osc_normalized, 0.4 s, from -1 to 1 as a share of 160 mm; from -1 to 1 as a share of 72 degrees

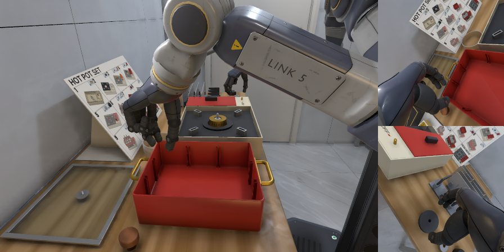R 447 -328 59, 0 0 -100, 70 71 0, 66, tips 15 6 124, 24 87 126, 6 87 125, -9 40 66, -21 39 60. L 382 431 193, 0 0 -100, -97 26 0, 24, tips 15 -27 124, 24 -66 125, 7 -66 125, -10 -40 66, -21 -39 60. Base. Camera 161 735 399, 42 -80 -43, -89 -45 -5

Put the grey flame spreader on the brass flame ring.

[0.004, -0.004, -0.072, 0.001, -0.004, 0.000, -0.38, 0.000, 0.000, 0.000, 0.000, 0.000, 0.000, 0.000, 0.000, 0.000, 0.000, 0.000, 0.000, 0.000, 0.000, 0.000, 0.002, -0.002, -0.002, 0.000, 0.000, 0.000, 0.49, 0.000, 0.000, 0.000, 0.000, 0.000, 0.000, 0.000, 0.000, 0.000, 0.000, 0.000, 0.000, 0.000, 0.000, 0.000, 0.000, 0.000, 0.000]
